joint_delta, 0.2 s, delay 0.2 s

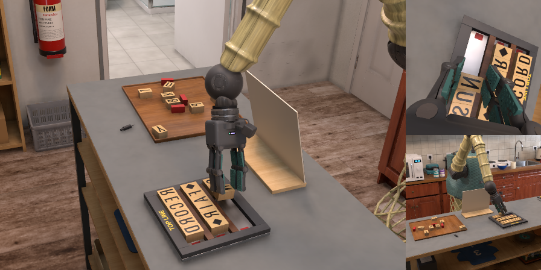R joints 142 1 -4 112 53 -34 45, 729 -170 70, 16 41 -90, 99 -11 13, 41. Torso joints 585. Base. Camera 1303 588 752, -47 -72 -51, -85 53 4

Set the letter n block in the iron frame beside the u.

R496505504504503509493490 B500500500
